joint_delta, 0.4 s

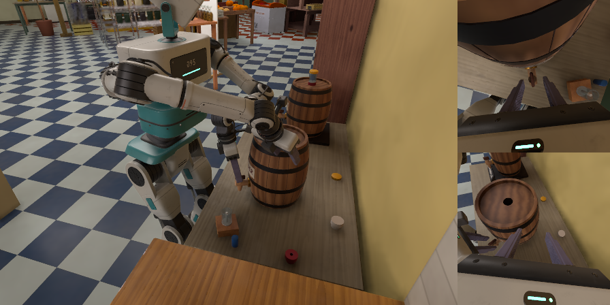R joints 110 31 -124 82 -34 44 -55, 559 -50 289, 9 61 -78, 98 -20 -4, 64. L joints 60 4 -87 100 50 -104 131, 363 -23 115, 18 14 -97, 63 -78 1, 50. Torso joints 356. Base. Camera 799 -785 787, -45 71 -54, 85 53 -1

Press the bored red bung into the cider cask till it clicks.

R456532466472401437622500 L611478444532536599369514 B500500500
